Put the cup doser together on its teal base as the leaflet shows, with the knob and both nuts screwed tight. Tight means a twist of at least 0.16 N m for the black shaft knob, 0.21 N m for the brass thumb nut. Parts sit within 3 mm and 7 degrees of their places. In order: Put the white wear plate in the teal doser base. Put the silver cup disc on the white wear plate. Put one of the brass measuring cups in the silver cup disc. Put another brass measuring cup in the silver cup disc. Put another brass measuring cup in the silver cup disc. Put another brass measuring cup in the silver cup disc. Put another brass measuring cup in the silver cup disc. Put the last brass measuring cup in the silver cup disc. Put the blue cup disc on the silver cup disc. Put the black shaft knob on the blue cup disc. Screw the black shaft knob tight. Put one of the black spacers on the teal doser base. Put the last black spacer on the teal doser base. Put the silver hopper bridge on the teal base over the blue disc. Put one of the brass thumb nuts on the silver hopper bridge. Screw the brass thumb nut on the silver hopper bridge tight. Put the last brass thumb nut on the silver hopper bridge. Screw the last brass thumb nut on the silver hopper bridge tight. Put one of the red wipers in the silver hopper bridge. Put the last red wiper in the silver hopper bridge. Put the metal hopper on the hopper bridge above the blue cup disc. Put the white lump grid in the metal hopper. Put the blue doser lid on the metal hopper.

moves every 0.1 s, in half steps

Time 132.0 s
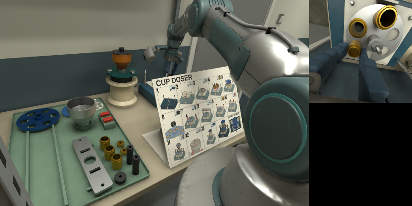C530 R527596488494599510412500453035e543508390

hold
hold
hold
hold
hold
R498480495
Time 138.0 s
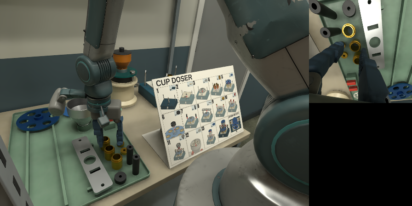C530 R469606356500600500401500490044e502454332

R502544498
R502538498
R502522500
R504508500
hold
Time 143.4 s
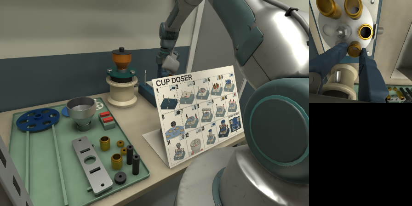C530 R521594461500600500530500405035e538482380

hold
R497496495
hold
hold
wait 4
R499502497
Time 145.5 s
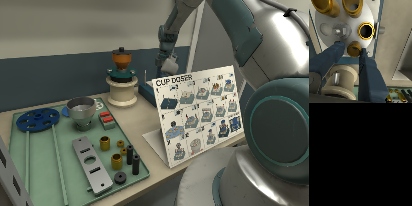C530 R520596461500600500530500405042e537483380

hold
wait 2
R501480496
R501460496
R499428496500496500500
R498404493498490499500
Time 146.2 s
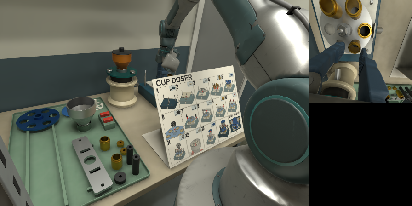C530 R520589461500600500531500405042e538479378

R496386486497484501500
R494388470497478501505
R486420432497476501500
R476460395497478501500
R470492376495480502500
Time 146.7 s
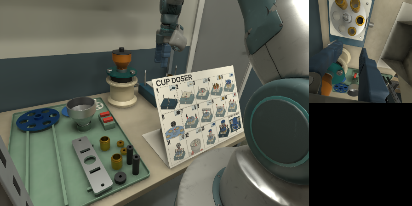C530 R517567448499600499548499412047e538461365

R469504374495480502497
R465510375496480502500
R458510376496480502500
R451510378496480502500
R445510381496480502500
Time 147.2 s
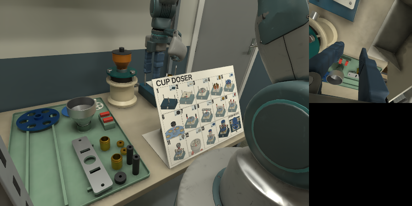C530 R507569416498600496564499423044e536447347

R442510384496480502500
R440510386496480502500
R434510389496480502500
R429510391496482504500
R425510395496482504500
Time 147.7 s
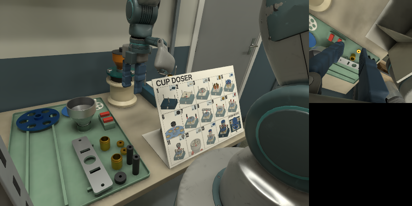C530 R490572386497600494577498436044e529441334

R422514401495480504500
R425534409495478504500
R433558423496476505500
R457586451496478505500
R482602478498482504500
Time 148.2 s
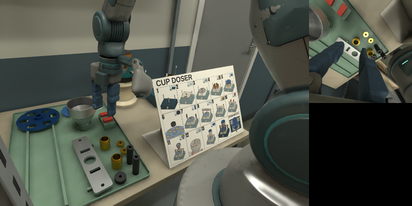C530 R473585365496600491588499452044e517445331

R496598493497486504500
R500578496497490504500
R503550496
R503530497
R501512497
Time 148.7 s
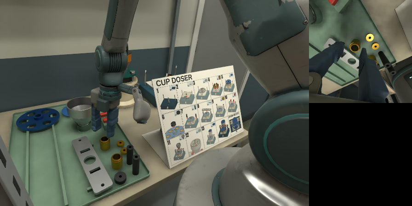C530 R472603364495599489591500459044e507455340

hold
hold
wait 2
R503498501
R505498502
hold
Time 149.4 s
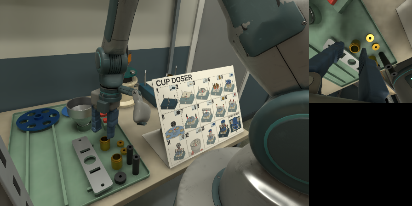C530 R472604365495599489591500459044e507456340

hold
hold
R503510497
R505526496501500502500
R504540494
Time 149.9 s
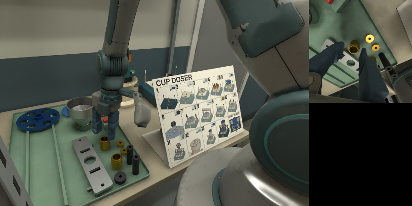C530 R472607364495599489591500459044e506457341

R501546493
R498538496
R499524498
R499508498
hold
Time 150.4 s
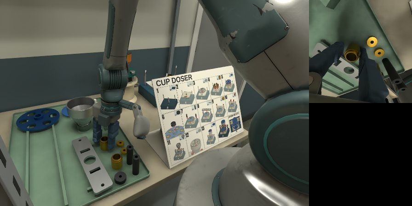C530 R472615363495599489591500459044e501463345

R502498499
R502498499500500500460
R502498499500500500460
R502498499500500500460
R502498499500500500460
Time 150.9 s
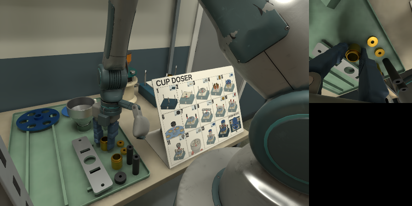C530 R472615363495599489591500459035e501463345

R504498498500500500490
R504498498500500500490
R502496499500500500490
R502484499
R502468499
R502448499
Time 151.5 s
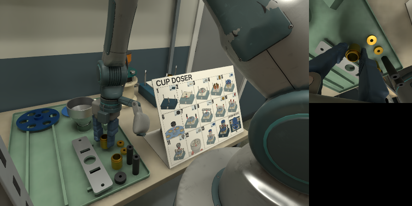C530 R472611363495599489591500459035e502461344

R502440499
R502450499
R502468499
hold
hold
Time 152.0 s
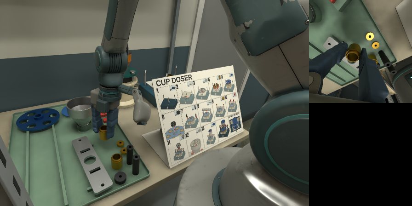C530 R472603363495599489591500459035e507455339

hold
R502496499
R502492499
R502480499503508501500
R502460499502518499500
R502426499502534499500
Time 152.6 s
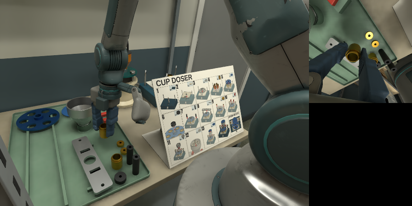C530 R472599363495599490588500453035e509452337

R501398502502550499500
R505384508502562499500
R509386518500568497500
R515408541500572500500
R524434564500572500500
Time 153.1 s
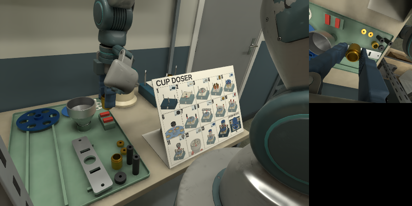C530 R473572368492600496550500413035e524439324

R534466589500570500500
R541492607502568501500
R545508615501560502500
R548510617502552502500
R548512619502540502500
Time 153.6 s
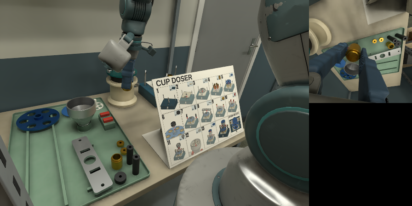C530 R484570395489599500493499400035e529442335

R547514619502528502500
R547514618502516502500
R547514617
R547514619504502499500
R545514619
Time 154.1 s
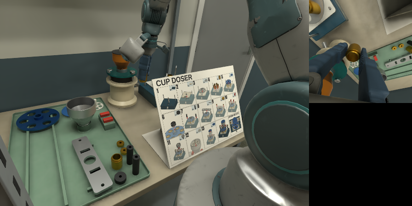C530 R496574427488599501478499402035e532453354

R545514617
R545514617
R545514617
R545514617
R545514617
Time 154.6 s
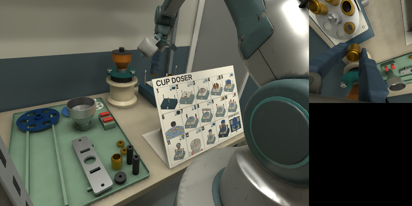C530 R508578458489599501478499402035e536473374

R543514615
R537522600
R531530583
R519542557
R510558526
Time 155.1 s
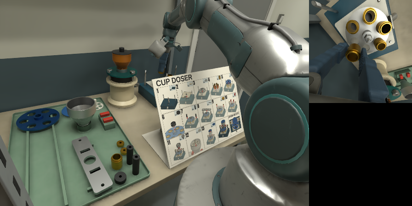C530 R518586483489599502478499402035e540505389

R500558502
R497538495
R497518495
hold
hold
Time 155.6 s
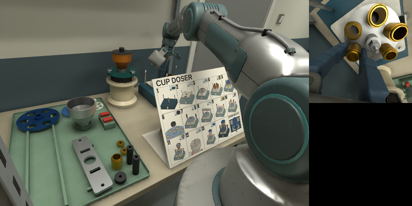C530 R518596484489599502479500402035e540511390

hold
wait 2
R501496494
R498496490
R498494492
hold
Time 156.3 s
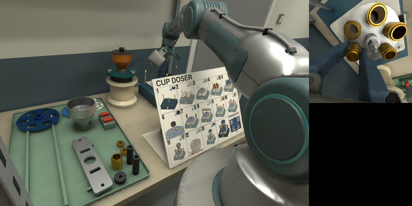C530 R518595484489599503479500402035e540509390

hold
hold
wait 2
R501502496
R501508496
R501512496
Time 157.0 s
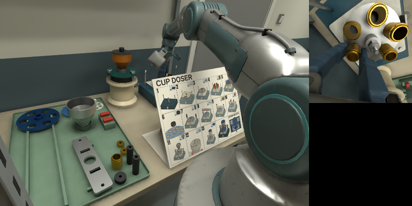C530 R518597484489599502479500402035e540510390

R501508496
R501502496
hold
hold
R499498494500502500515
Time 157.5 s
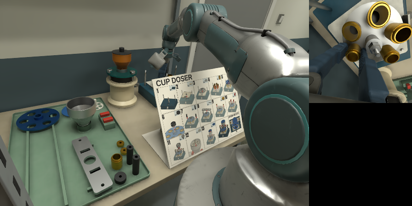C530 R518598484489599502479500402035e540511391

R499496494500502500507
hold
hold
R501496496
hold
hold
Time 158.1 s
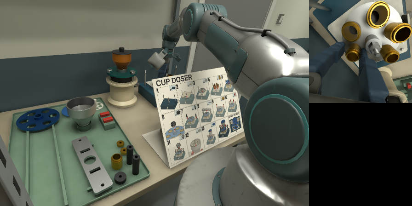C530 R518598484489599502478500402042e540511391

hold
R499482494
R498462492
R496438482500498498500
R492428465499498496505
R482444438499498494500
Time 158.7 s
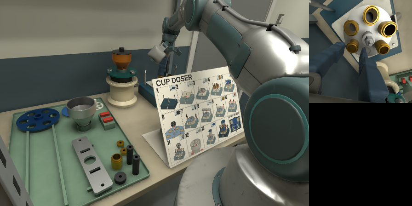C530 R517588481490599502479500402042e540500388

R476472409499498494500
R470488390499498494500
R467486382498496492505
R465486378498496492497
R464486376499496492500
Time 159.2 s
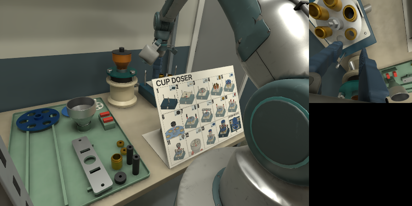C530 R509583454496600502481501402047e534471372

R465486376497498492500
R465486376497498492507
R465488378497496492500
R466488378497496492500
R465488378497498492500
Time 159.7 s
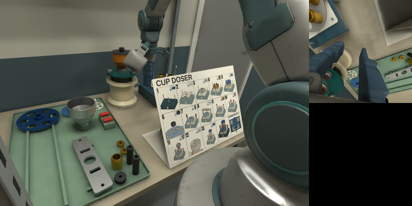C530 R500581422503600502484502401044e528454354

R464486378497498492500
R464486378497496492500
R465488378497496492500
R466488377497498494500
R465488379497498494500
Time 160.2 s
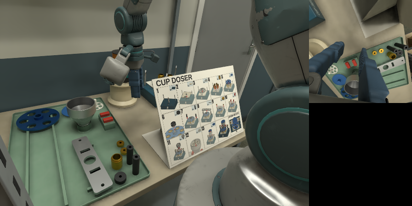C530 R490578387510600501487503401044e523443333

R466488379495498493500
R466488379495498493500
R464488379497498492500
R465488379497496492500
R468504383495496492500
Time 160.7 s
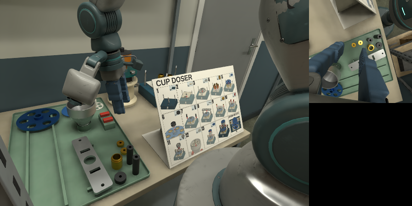C530 R482575358517599501490503401044e520439320

R470528394495498492500
R477562424495498492500
R489592461496498494500
R499598488496498496500
R506584498498498498500
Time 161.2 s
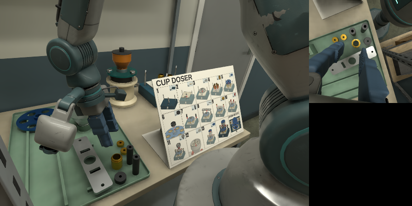C530 R477593341523597499492501400044e504448320

R508558499
R508536497500500500500
R506516498
hold
R502498500
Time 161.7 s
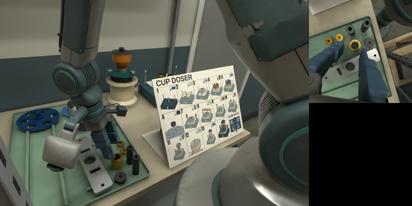C530 R478602341524597499493501400044e497453323

hold
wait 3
R504498500
R504498504
R504498504
hold
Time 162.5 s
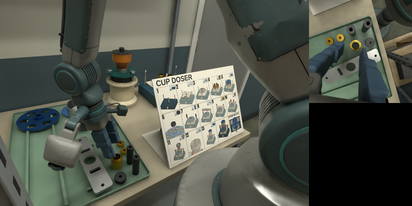C530 R478602342524597499493501400044e498453323

R504498500
hold
R502498500
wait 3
R504510498
R506526496498500500500
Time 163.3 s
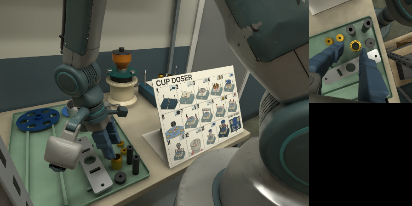C530 R478604342524597499493501400044e497454324

R510540495
R512544497
R512536499500500502500
R508522499
R506510500
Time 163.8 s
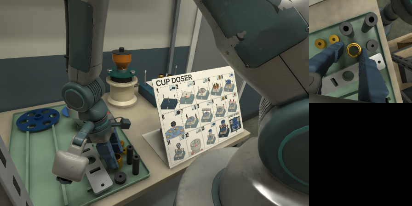C530 R480613341524597498493500400044e491460327

hold
hold
R502496500500500500460
R502496500500500500460
R502498500500500500460
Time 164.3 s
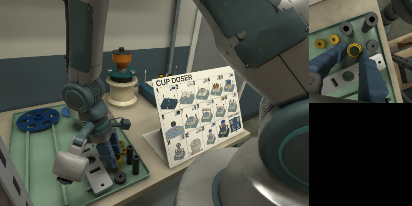C530 R480614341524597498493500400035e491461328

R502498500500500500490
R502496500500500500490
R502484500500500500490
R502468500
R504450498
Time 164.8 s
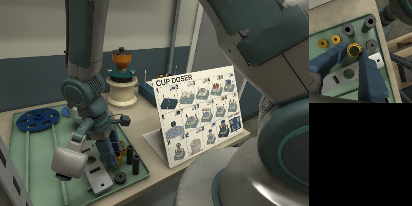C530 R480610341524597498493500400035e493459327

R504442498
R502450500
R502468500
R502484500
hold
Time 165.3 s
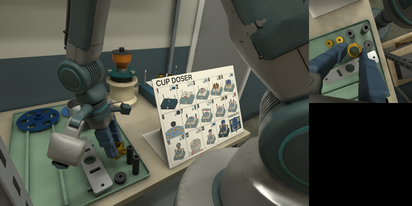C530 R480601341524597498493500400035e499452323

hold
hold
R502480500
R502458500
R502422502
R505398510
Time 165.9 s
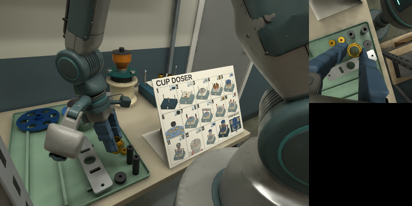C530 R480593341524597498493500400035e505447320

R513402543
R524426581
R530460610
R531486624
R534500628
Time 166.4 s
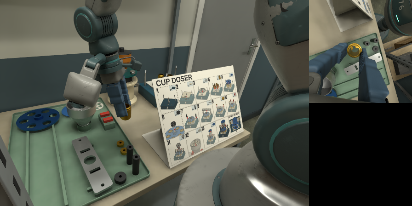C530 R485577363523597497492498400035e517442325

R534502628
R534502628
R534502628
R534502628
R534502628
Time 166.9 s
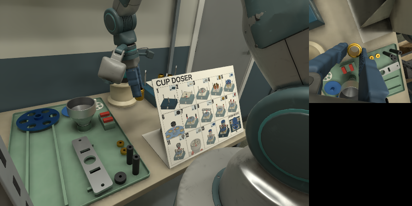C530 R494578396524597497492498400035e520450342

R534502628
R534502628504498500500
R534502628504496500500
R534502628504494500500
R533504628502492500500
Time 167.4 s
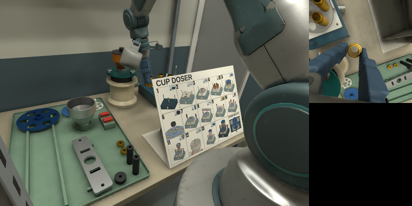C530 R503578430524597498495499400035e523463360

R533504628502490500500
R533504629504488500500
R533504627504486500500
R530514620502486500500
R527528607502484500500
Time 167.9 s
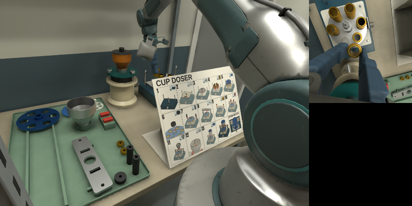C530 R511580464523597499505498400035e526486378

R517550565504486498500
R506564525504490498500
R498552500504494498500
R498534496
R499514496
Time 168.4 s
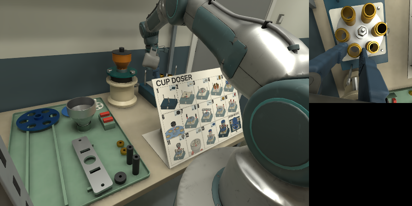C530 R513593473524597503513500401035e526500384

hold
hold
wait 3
R499496494
hold
hold
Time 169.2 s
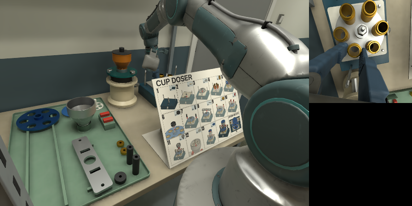C530 R513594472523597503513500401035e526500384

R499496496
hold
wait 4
R499502496
R499508496500498500500
R499510496
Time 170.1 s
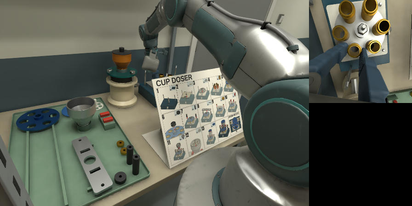C530 R513596472523597503514499401035e526501384

R501508496
R501502496
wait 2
R501496496500500500514
R501496496500500500507
hold
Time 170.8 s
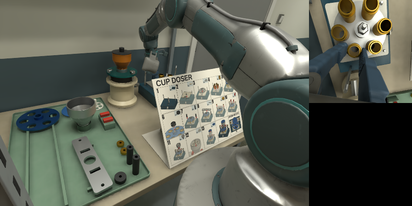C530 R513597472523597502514499401042e526502385

hold
hold
hold
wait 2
R499482496
R499462494500502500500
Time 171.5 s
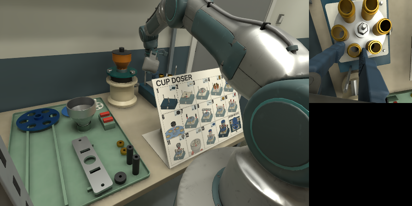C530 R513596472523597502514499401042e526501385

R499430494502512502500
R496412487505522507505
R482422456507536511500
R467448418507548514500
R455474392506550514500
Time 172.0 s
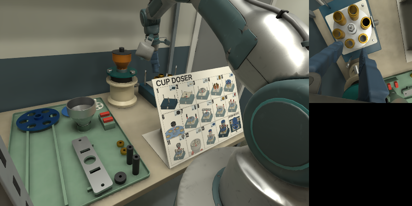C530 R508578461515599502483505401047e527477373

R452490384505548514497
R449498382503548514500
R444498383502548514500
R436498388499548515500
R429500392499548516500
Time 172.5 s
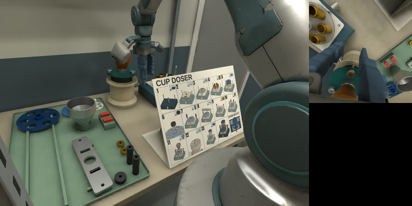C530 R493578431504600501442503419044e524459357

R420500401498548515500
R411498407496548515500
R404498414497548514500
R398500422495548514500
R393498429494546513500
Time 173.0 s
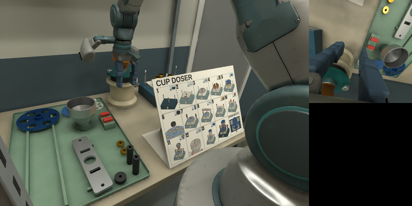C530 R471578410493600500415494448044e518455348

R389500436492544514500
R385500443493540512500
R383500453494534511500
R379498464496528509500
R377498472494522509500
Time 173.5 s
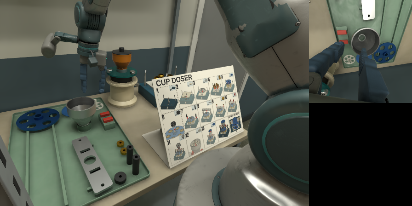C530 R441579396484599499403484481044e505458343

R375498483495516508500
R376500493498510506500
R376500503
R376500508
R378504510
